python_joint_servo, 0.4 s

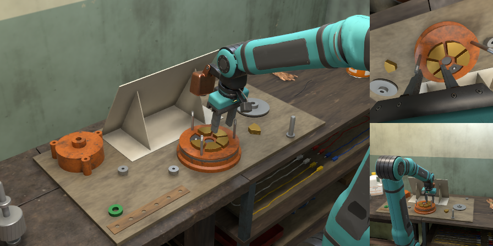R joints 6 -16 133 1 52 -5, 494 -43 93, 19 -1 -98, 3 100 0, 46. Camera -311 791 841, 64 -55 -54, -65 -76 0
arm.servo_j([0.106, -0.278, 2.313, 0.019, 0.916, -0.085])
arm.gripper.move(0.046)

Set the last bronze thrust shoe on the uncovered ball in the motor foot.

arm.servo_j([0.271, -0.398, 2.295, 0.006, 0.933, -0.039])
